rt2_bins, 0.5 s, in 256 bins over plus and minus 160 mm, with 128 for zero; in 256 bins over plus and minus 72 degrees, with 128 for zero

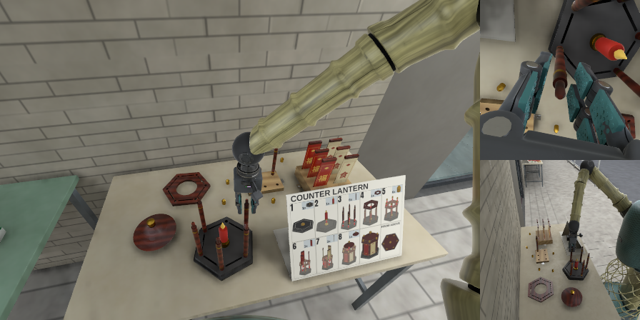R 570 -49 196, 0 0 -100, 2 100 0, 32. Base. Head -3 40. Camera 137 -4 758, 76 -4 -65, -5 -100 0

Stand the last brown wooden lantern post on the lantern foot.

0 147 118 205 128 128 128 174 128 128 128 128 128
